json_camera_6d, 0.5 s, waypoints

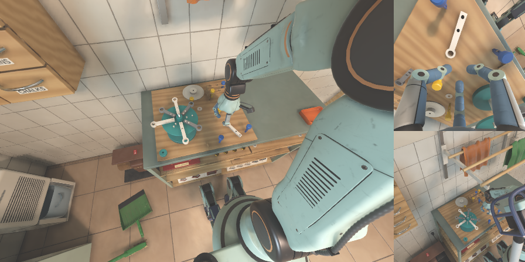R 129 -62 625, -1 49 87, -87 42 -25, 34, tips 0 -26 147, 21 12 146, -21 13 146. Base. Camera 596, 0 -50 -87
{"arm": {"position": [0.129, -0.062, 0.625], "rotation": [0.492, 0.760, -0.424, -0.870, 0.424, -0.250], "gripper": 0.034, "thumb": [0.000, -0.026, 0.147], "index": [0.021, 0.012, 0.146], "middle": [-0.021, 0.013, 0.146]}, "base": [0.000, 0.000, 0.000]}

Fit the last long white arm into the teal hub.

{"arm": {"position": [0.163, -0.044, 0.666], "rotation": [0.328, 0.822, -0.465, -0.945, 0.287, -0.160], "gripper": 0.033, "thumb": [0.000, -0.025, 0.147], "index": [0.021, 0.012, 0.146], "middle": [-0.021, 0.013, 0.146]}, "base": [0.000, 0.000, 0.000]}
